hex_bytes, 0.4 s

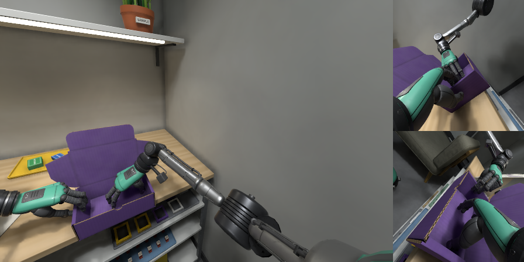R -228 474 402, -14 98 16, -81 -2 -59, 85, tips 14 -3 124, 24 98 126, 6 96 125, -10 40 66, -22 39 60. L -352 443 314, 33 90 30, -78 43 -45, 12, tips 15 -41 123, 23 -68 125, 5 -67 125, -10 -43 57, -22 -41 52. Base. Head -26 17. Camera 491, 3 41 91, 100 -6 0

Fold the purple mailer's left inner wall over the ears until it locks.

80080080080080080022D80E80B7FF7FF7EC7F18008008008008008008008008008027ED83B5017F380CFFF7D58F588F80F77982480F7858328027ED7EF7FC7F37F3800800800800800
